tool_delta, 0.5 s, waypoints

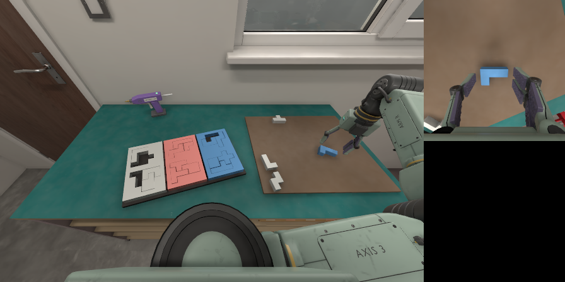R 502 451 359, 0 100 0, 85 0 -52, 73. Base. Head 0 50. Camera 516, 0 77 64, 100 0 0

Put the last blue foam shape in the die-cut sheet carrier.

R500499527500501500500 E501500
